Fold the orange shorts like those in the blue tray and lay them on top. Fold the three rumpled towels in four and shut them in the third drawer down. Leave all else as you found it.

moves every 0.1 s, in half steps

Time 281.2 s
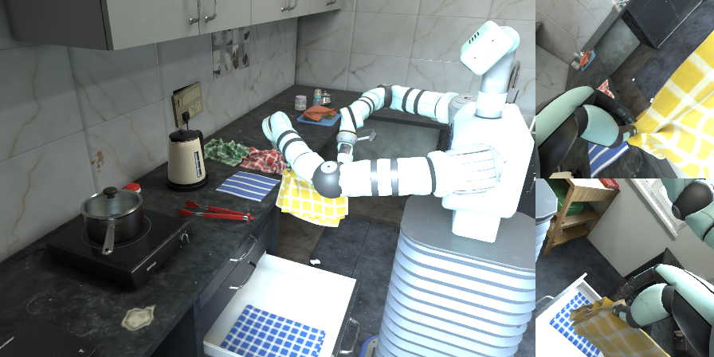C527 R564642527500600500462500408000t513536603i520547605m504551605e614593607 L521641544500600500462500408000t513463602i520454605m504454604e541608459

hold
hold
hold
hold
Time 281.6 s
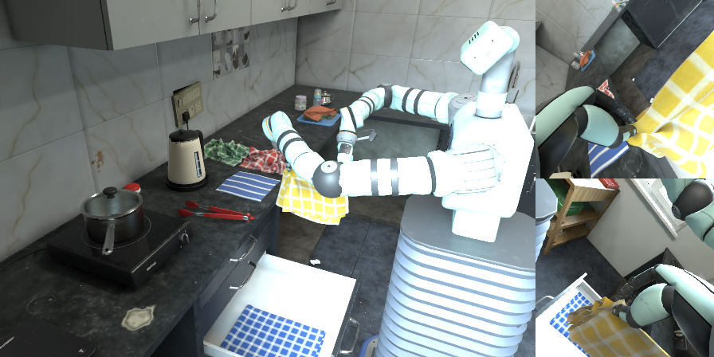C527 R564642527500600500462500408000t513536603i520547605m504551605e614593607 L522641545500600500462500408000t513463602i520454605m504454604e541608459

hold
hold
hold
hold
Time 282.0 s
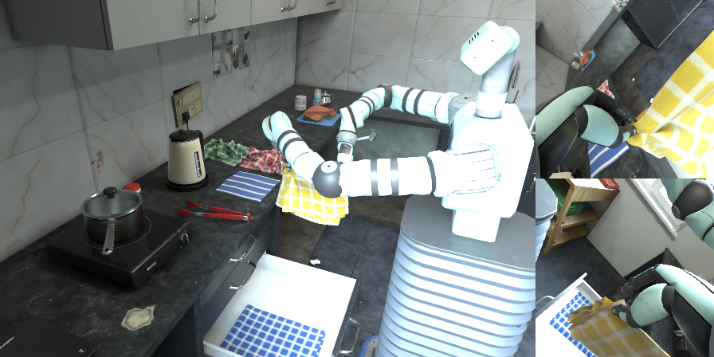C527 R564642527500600500462500408000t513536603i520547605m504551605e614593607 L522641545500600500462500408000t513463602i520454605m504454604e541608459

hold
hold
hold
hold
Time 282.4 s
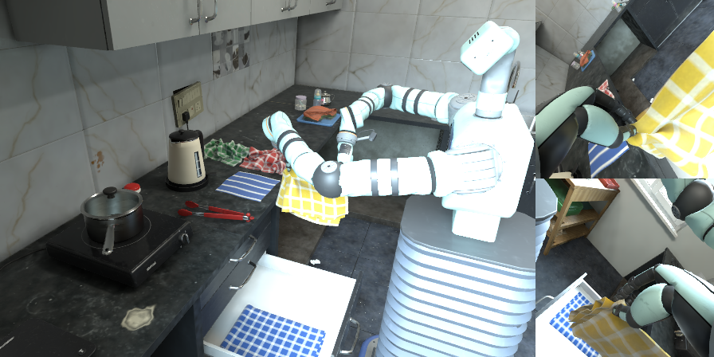C527 R564642527500600500462500408000t513536603i520547605m504551605e614593607 L522641545500600500462500408000t513463602i520454605m504454604e541608459

hold
hold
hold
hold
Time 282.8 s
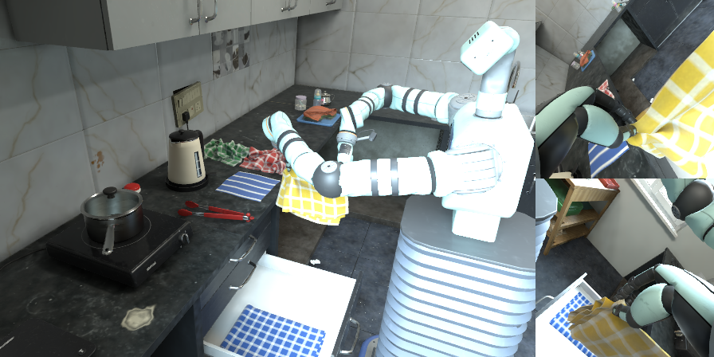C527 R564642527500600500462500408000t513536603i520547605m504551605e614593607 L522641545500600500462500408000t513463602i520454605m504454604e541608459

hold
hold
hold
hold
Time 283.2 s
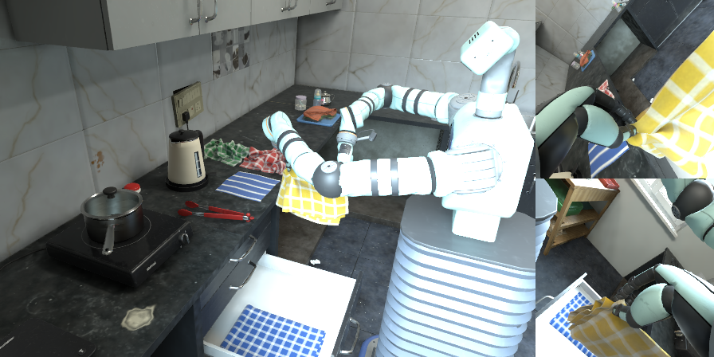C527 R564642527500600500462500408000t513536603i520547605m504551605e614593607 L522641545500600500462500408000t513463602i520454605m504454604e541608459

hold
hold
hold
R502500499 L501500497
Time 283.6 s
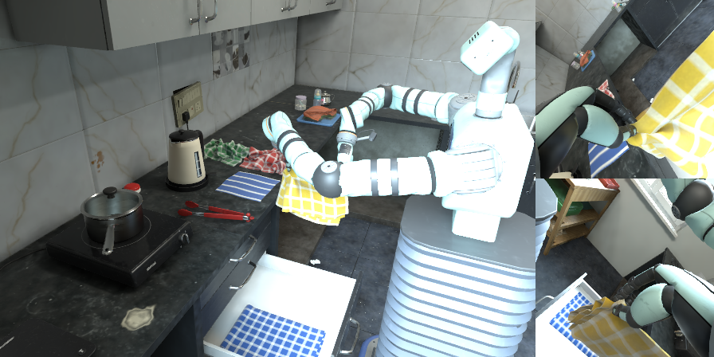C527 R564642527500600500462500408000t513536603i520547605m504551605e614593607 L522641545500600500462500408000t513463602i520454605m504454604e541608459

R498516496 L498516496
R495532493500498500500 L496532495
R493540494500496500500 L496538495
R493540494 L494540496
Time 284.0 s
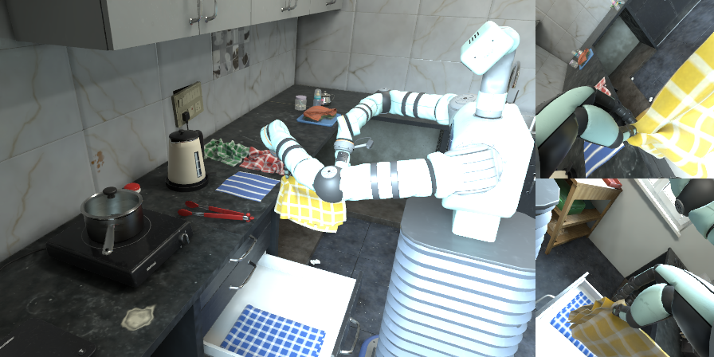C527 R562650526500600500463500407000t513536603i520547605m504551605e613598606 L520649544500600500462500408000t513463602i520454605m504454604e542611459

R495540493501498502500 L493540494
R495540493501498502500 L495540493
R493540494500498500500 L496540495
R493540494500498500500 L494538496
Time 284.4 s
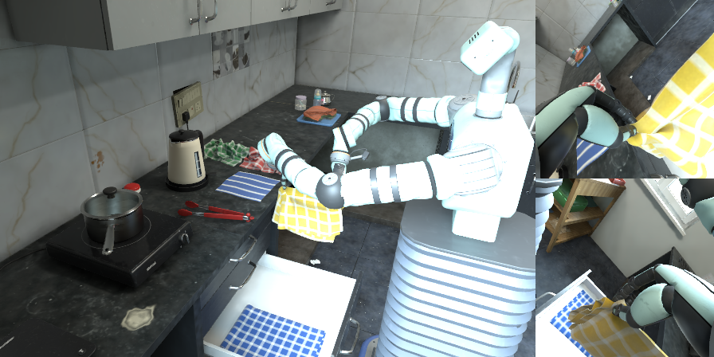C527 R560659525500600500465500406000t513536603i520547605m504551605e612605604 L518659543500600500462500408000t513463602i520454605m504454604e544616460

R495538493501496502500 L494538496
R496540495 L496540495
R494540496500498500500 L495540493
R493540494500498500500 L495538493
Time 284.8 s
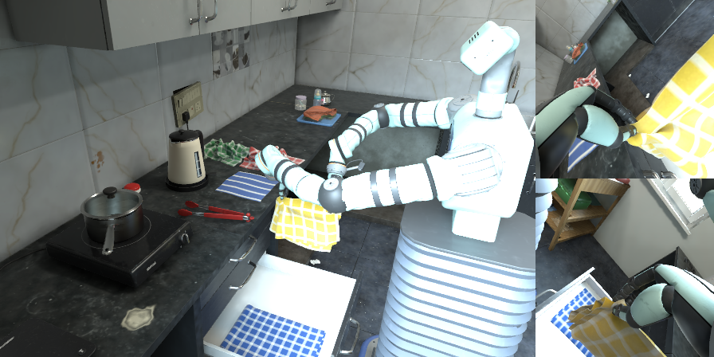C527 R559669524500600500467500406000t513536603i520547605m504551605e611611601 L516668542500600500462500408000t513463602i520454605m504454604e546620462

R493538494 L496538495
R493538494501498502500 L494538496
R495540493 L494538496
R496538495500498500500 L495536493
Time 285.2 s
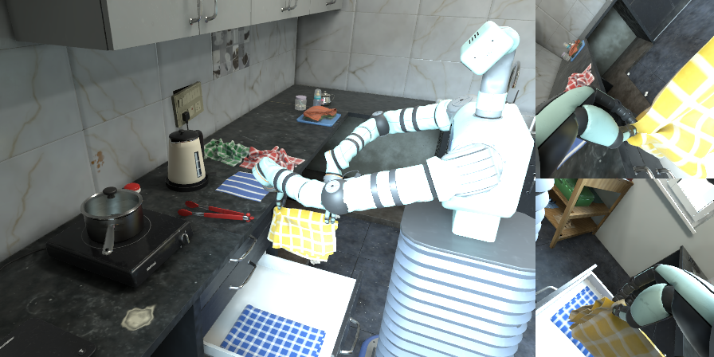C527 R557679523500600500468500405000t513536603i520547605m504551605e611618597 L515678542500600500462500408000t513463602i520454605m504454604e548623465

R498520496 L498522496
hold
R502498499
hold
hold
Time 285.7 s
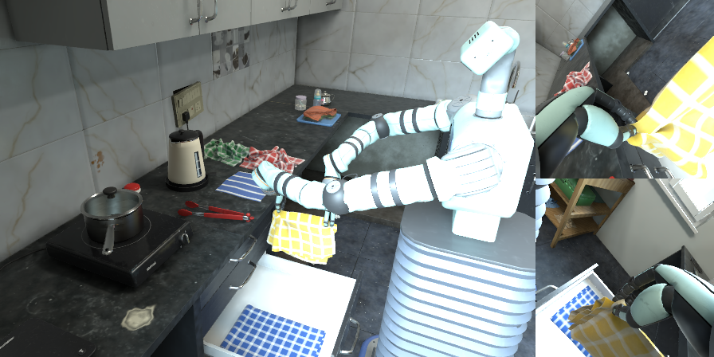C527 R556681523500600500469500405000t513536603i520547605m504551605e611620596 L514680541500600500462500408000t513463602i520454605m504454604e549624466

hold
R502498499 L504498498
R502504499e500510500 L504504498e500508504
R502514499e498524501 L504514498e500522504
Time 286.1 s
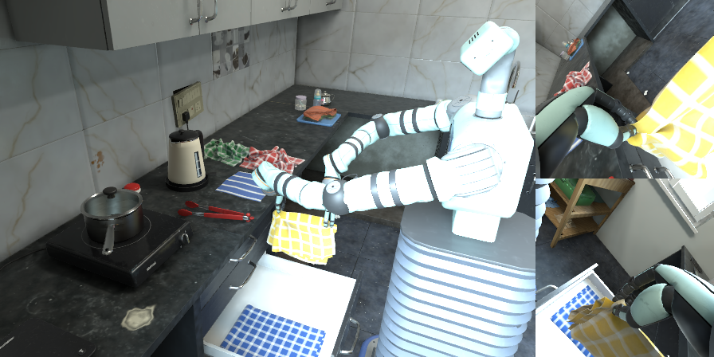C527 R556681523500600500469500405000t513536603i520547605m504551605e611621596 L514681541500600500462500408000t513463602i520454605m504454604e549625466

R502524499e497536503 L502524499e499538503
R502532499e495544504 L502532499500500500500e496548500
R502540499e493548505 L502540499e495554498
R502546499e493552505 L502546499e496556500
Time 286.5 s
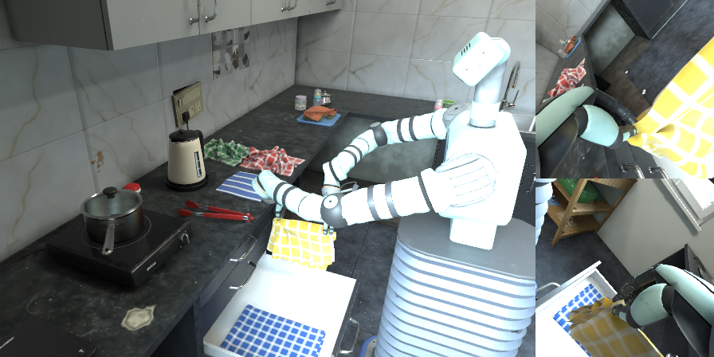C527 R556690523500600500469500405000t513536603i520547605m504551605e610630597 L514689541500600500462500408000t513463602i520454605m504454604e549635466

R502542499e493552505 L502544499500500500500e493556499
R502540499499500498500e492550506 L504540498e492556497
R502538499e490546507 L504536498e489554496
R502536499e491546509 L501536497e489550496
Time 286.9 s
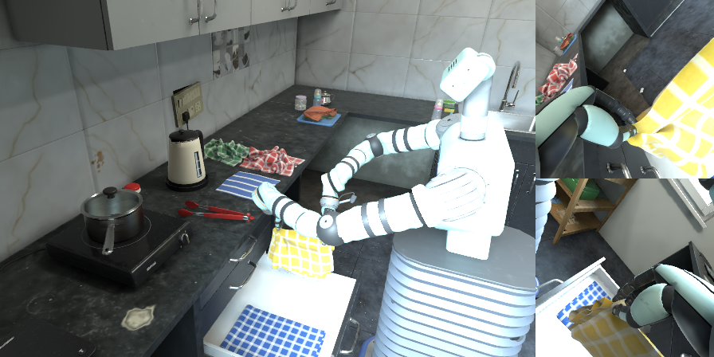C527 R556700523501600500469500405000t513536603i520547605m504551605e609641599 L514700542500600500462500408000t513463602i520454605m504454604e547648464

R504536498e491546509 L501536497e489550496
R502538499e491546509 L504536498499500498500e489552496
R502536499e489546509 L504534498e487552495
R502536499e489548509 L502538499e487554495
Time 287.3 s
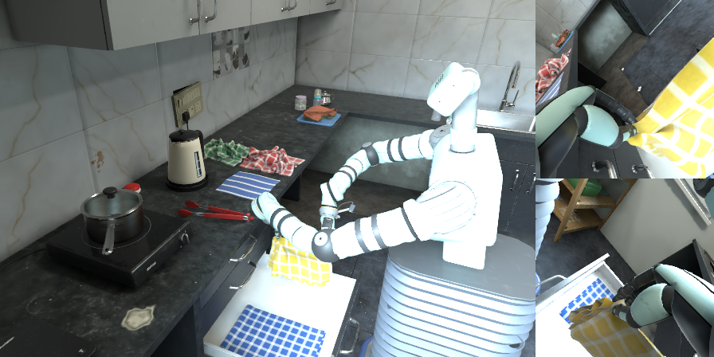C527 R556708523501600500469500405000t513536603i520547605m504551605e607652601 L514708541501600499462500408000t513463602i520454605m504454604e544660462

R502536499e487546510 L502538499e487554495
R502538499e487548510 L502538499e486554493
R504540498e487550510 L502538499e484554494
R502540499e487550510 L502538499e485554496
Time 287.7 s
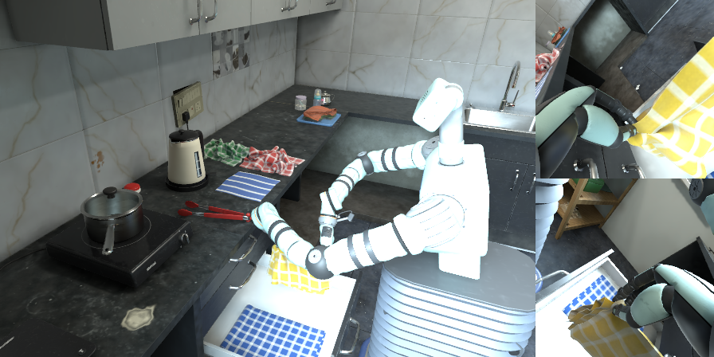C527 R557719523501600500469500405000t513536603i520547605m504551605e604662603 L514718541501600499462500408000t513463602i520454605m504454604e541673459

R502536499e487548510 L502536499e485554496
R502534499e485548511 L502536499e484552494
R502536499e484550509 L502536499e482552495
R502536499e484550509 L502534499e482552495
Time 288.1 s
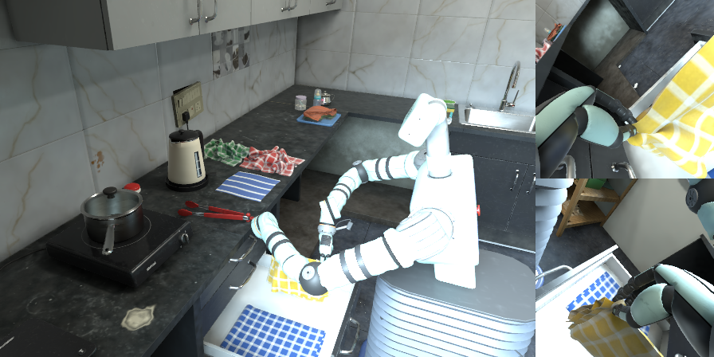C527 R556727523501600500469500405000t513536603i520547605m504551605e601673606 L514727541501600499462500408000t513463602i520454605m504454604e537685457

R502536499e483550510 L502536499e482552495
R502536499e483548510 L502536499e481552496
R502536499e483548510 L502534499e480550494
R502534499e481548511 L502530499e478548494
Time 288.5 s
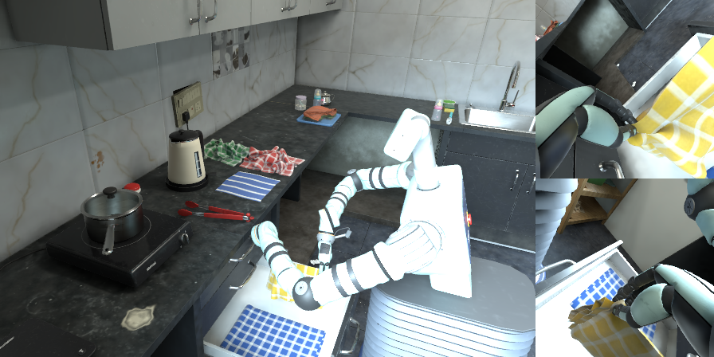C527 R556736523501600500469500405000t513536603i520547605m504551605e597684608 L514736541501600499462500408000t513463602i520454605m504454604e533696455

R502532499e481548511 L502530499e478548494
R502526499e479544512 L502526499e475546493
R502518499e477538512 L502516499503500501500e473538494
R502510499501498502500e484524507 L503508501e481522496
